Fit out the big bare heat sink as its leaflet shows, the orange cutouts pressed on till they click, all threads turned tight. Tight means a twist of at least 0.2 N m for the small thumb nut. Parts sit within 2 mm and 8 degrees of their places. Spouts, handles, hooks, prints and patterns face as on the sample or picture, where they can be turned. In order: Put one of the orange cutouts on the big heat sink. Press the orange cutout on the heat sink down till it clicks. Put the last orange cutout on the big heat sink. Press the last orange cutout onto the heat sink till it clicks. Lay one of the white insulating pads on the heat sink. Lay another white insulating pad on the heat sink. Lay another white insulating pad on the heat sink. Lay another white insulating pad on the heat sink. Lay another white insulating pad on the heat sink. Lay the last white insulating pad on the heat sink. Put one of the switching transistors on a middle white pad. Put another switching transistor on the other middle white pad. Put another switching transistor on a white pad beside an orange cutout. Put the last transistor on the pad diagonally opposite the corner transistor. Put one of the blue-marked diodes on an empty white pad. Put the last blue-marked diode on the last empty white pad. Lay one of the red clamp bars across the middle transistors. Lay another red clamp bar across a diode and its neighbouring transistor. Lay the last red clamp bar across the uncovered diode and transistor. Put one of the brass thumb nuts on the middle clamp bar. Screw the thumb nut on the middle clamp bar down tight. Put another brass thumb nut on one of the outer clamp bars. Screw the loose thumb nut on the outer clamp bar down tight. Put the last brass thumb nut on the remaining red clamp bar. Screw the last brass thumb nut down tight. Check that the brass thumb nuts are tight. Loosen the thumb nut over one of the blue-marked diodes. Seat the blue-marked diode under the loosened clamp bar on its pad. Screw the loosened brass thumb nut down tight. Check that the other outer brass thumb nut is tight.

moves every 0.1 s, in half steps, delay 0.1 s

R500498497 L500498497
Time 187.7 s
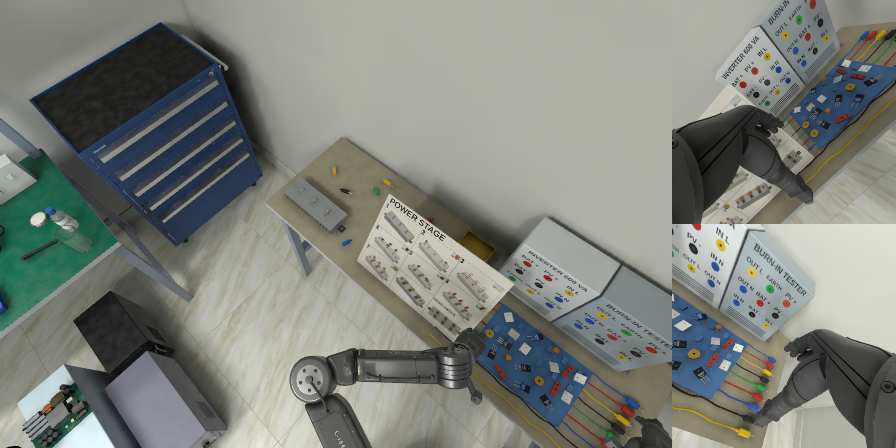C561 R643740243500600500578500562080t513490603i518589604m503590605r489590602l476588586e640687153 L568752289500600500422500438081t513510603i518411604m503410605r489410602l476412586e474717273

L500486497
L499468496
L498442497
L499418496
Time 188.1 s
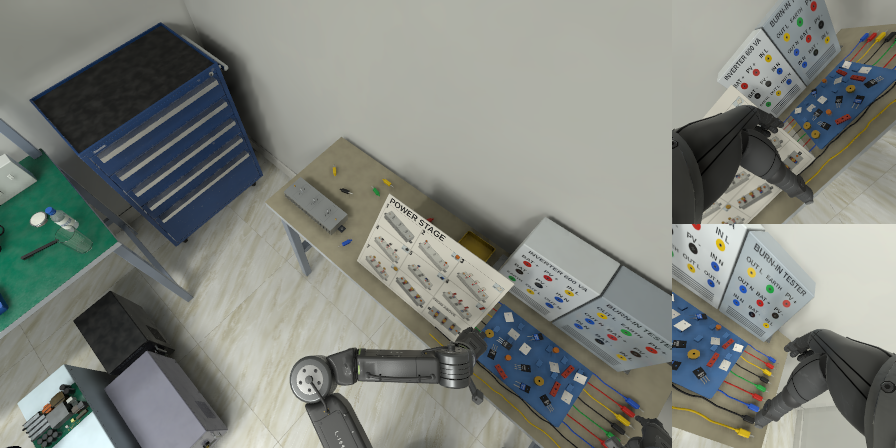C561 R643740243500600500578500562080t513490603i518589604m503590605r489590602l476588586e640687154 L568750289500600499422500438081t513510603i518411604m503410605r489410602l476412586e474716273

L500402497
L500394497
L500404497
L499418496
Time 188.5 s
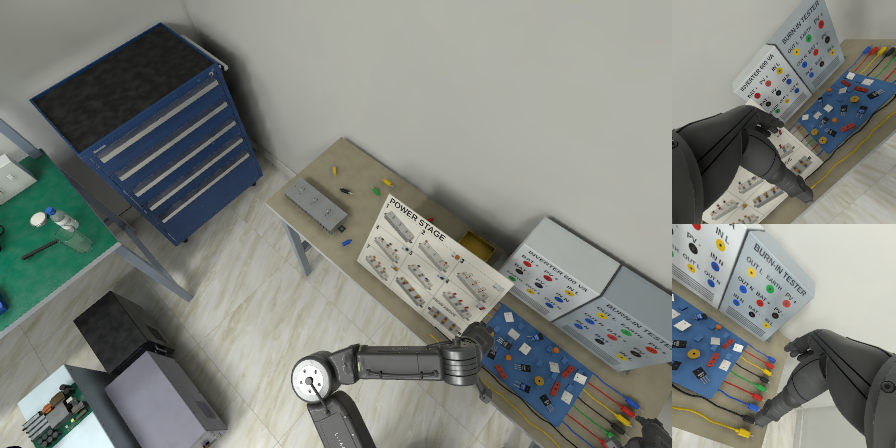C561 R643740243500600500578500562080t513490603i518589604m503590605r489590602l476588586e640687154 L568733289500600499422500438081t513510603i518411604m503410605r489410602l476412586e476712273

L499446496
L499470496
hold
hold
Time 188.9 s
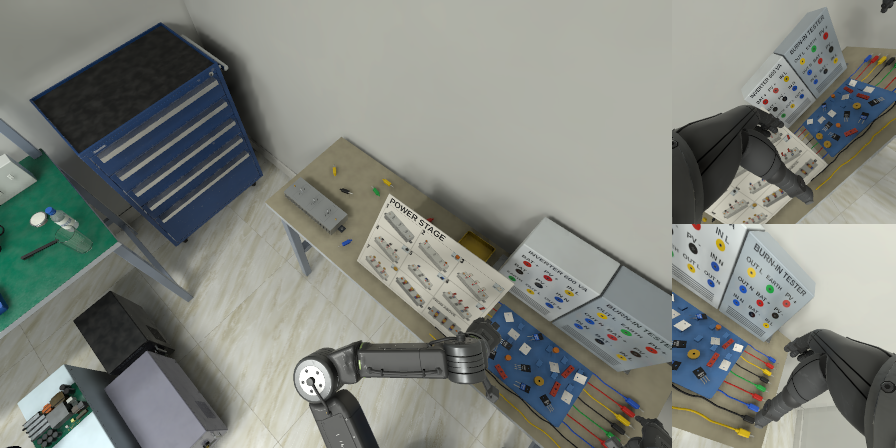C561 R643740243500600500578500562080t513490603i518589604m503590605r489590602l476588586e640687154 L568724289500600499422500438081t513510603i518411604m503410605r489410602l476412586e479708274

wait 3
L499498496
hold
hold
R499486496 L499498496
R499470496e489480499
R499448496e479464496
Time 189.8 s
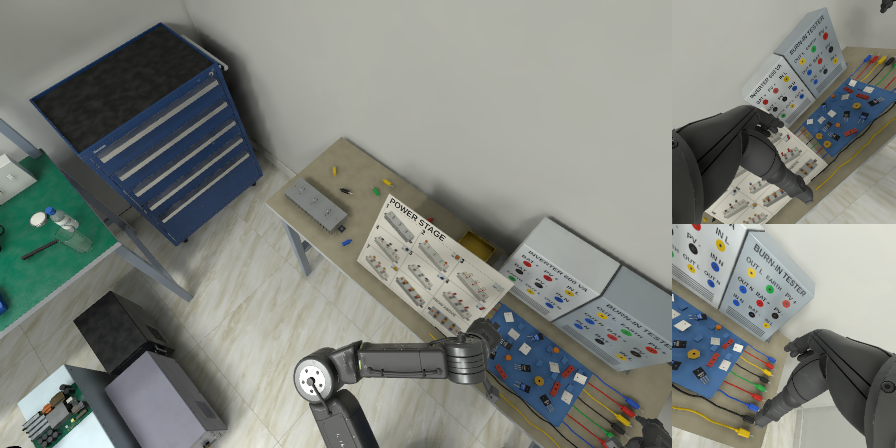C561 R643739243500600500578500562080t513490603i518589604m503590605r489590602l476588586e640686154 L568724289500600499422500438081t513510603i518411604m503410605r489410602l476412586e479707274

R498434497e475460497 Le499492498
R498430497e474460495
R500438497e473462498
R500458497
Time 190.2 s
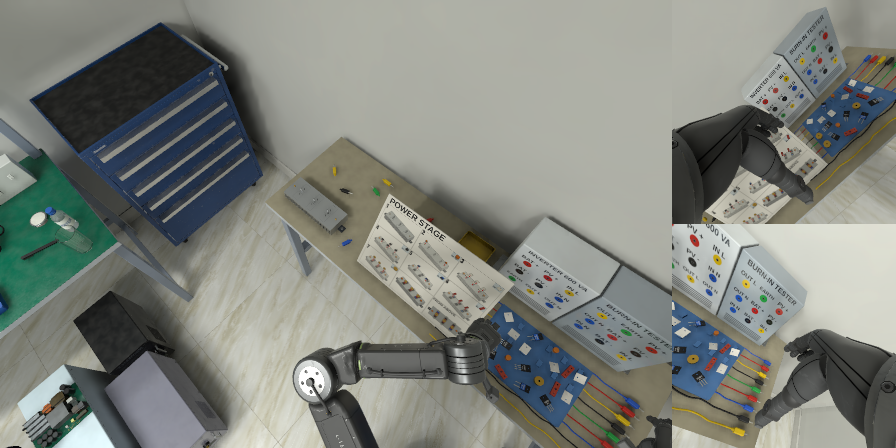C561 R643728243500600500578500562080t513490603i518589604m503590605r489590602l476588586e636680153 L568724289500600499422500438081t513510603i518411604m503410605r489410602l476412586e478707273

hold
hold
hold
hold
hold
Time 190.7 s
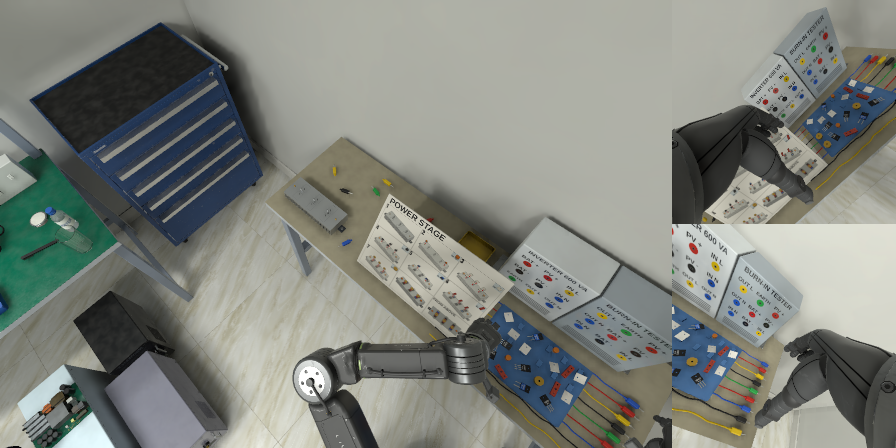C561 R643725243500600500578500562080t513490603i518589604m503590605r489590602l476588586e634677152 L568724289500600499422500438081t513510603i518411604m503410605r489410602l476412586e478706273

R499498493
hold
hold
R499498496
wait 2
B501502500
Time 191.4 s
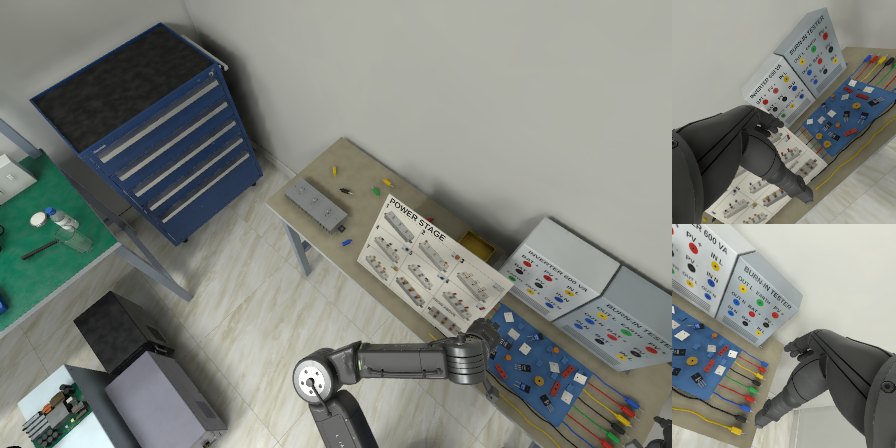C561 R643725243500600500578500562080t513490603i518589604m503590605r489590602l476588586e634676152 L568724289500600499422500438081t513510603i518411604m503410605r489410602l476412586e478706273

B503508502
B505517503
B508526505
B511535507
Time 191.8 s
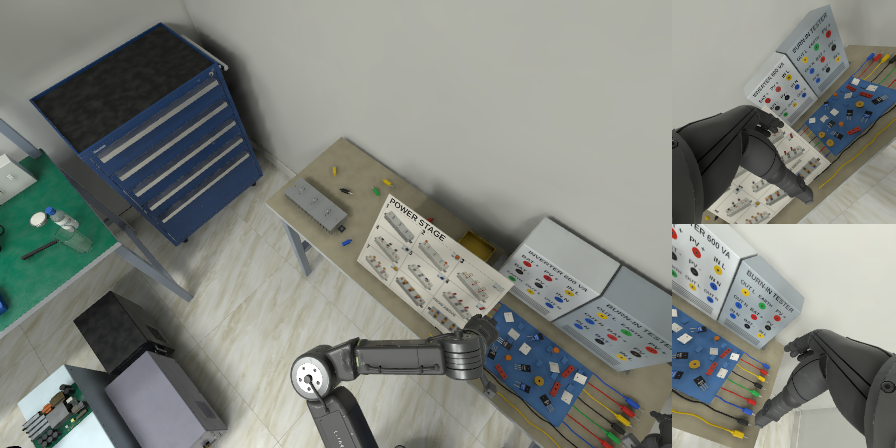C561 R642724245500600500578500563080t513490603i518589604m503590605r489590602l476588586e633677155 L567724291500600500422500437081t513510603i518411604m503410605r489410602l476412586e477706276

B514543509
B516550510
B518556511
B520560512
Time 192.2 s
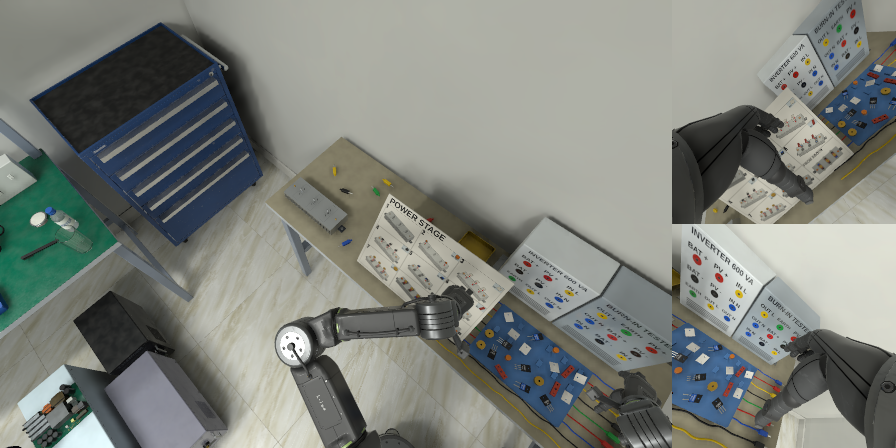C561 R633725264500600500577500564080t513490603i518589604m503590605r489590602l476588586e626677174 L557724308500600500424500435081t513510603i518411604m503410605r489410602l476412586e468706291

B520563513
B521565513
B521566513
B521566513
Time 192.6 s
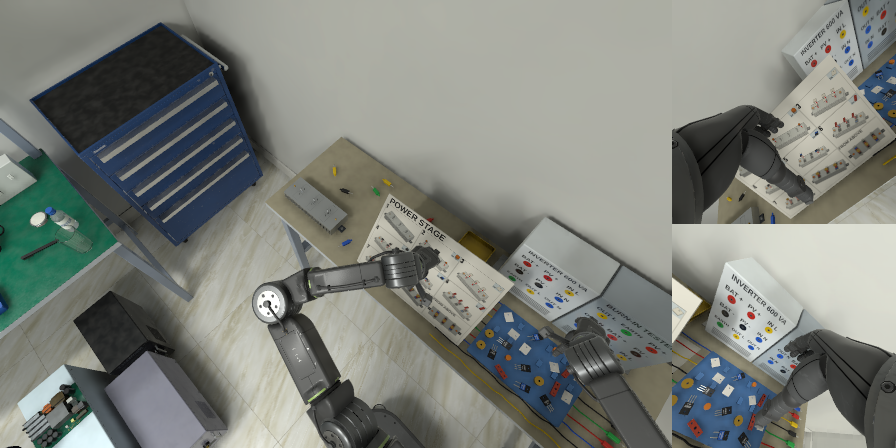C561 R617725297500600500574500567080t513490603i518589604m503590605r489590602l476588586e616676202 L540724338500600499426500432081t513510603i518411604m503410605r489410602l476412586e453707313

B520563513
B519560512
B517554511
B515549510
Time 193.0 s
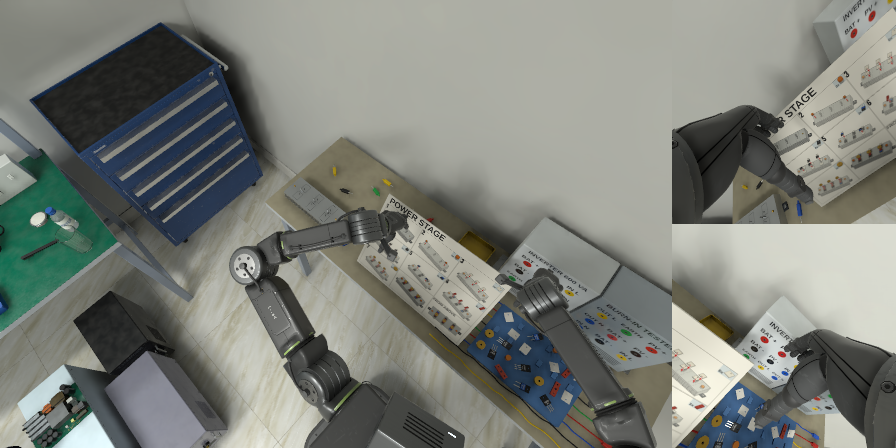C561 R602725325500600500572500570080t513490603i518589604m503590605r489590602l476588586e604676230 L523724363500600499429500430081t513510603i518411604m503410605r489410602l476412586e438706336

B513541509
B511534507
B509525505
B506516503
